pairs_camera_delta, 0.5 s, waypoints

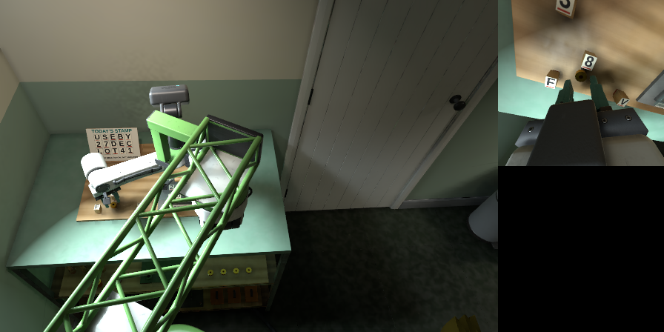R -536 137 1378, -5 60 80, 82 -43 38, 34. Base. Camera 1266, 6 -61 -79

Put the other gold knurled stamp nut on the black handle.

position x=-1 y=+18 z=+21 rotation rx=+0.0 ry=+0.0 rz=+0.1 | base forward=+0 left=+0 turn_left=+0.0
